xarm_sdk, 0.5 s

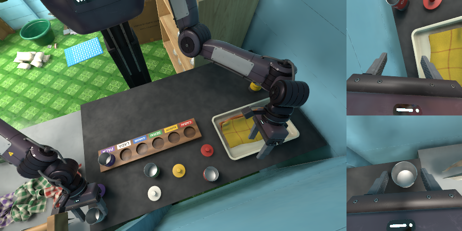R 601 -336 57, 65 -9 -75, -15 -99 0, 72. L 632 288 144, 35 -29 -89, -82 37 -44, 75. Base. Camera 654 14 693, -41 10 -91, 40 91 -8
right.set_servo_cartesian([600.9, -336.3, 57.4, -179.7, -41.2, -8.6])
right.set_gripper_position(554)
left.set_servo_cartesian([632.1, 288.4, 144.3, -154.0, -6.2, -117.3])
left.set_gripper_position(580)
base.move(0.0, 0.0, 0.0)

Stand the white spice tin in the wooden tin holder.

right.set_servo_cartesian([607.2, -337.2, 49.5, -179.8, -41.2, -8.5])
right.set_gripper_position(337)
left.set_servo_cartesian([632.2, 288.4, 144.2, -153.9, -6.3, -117.3])
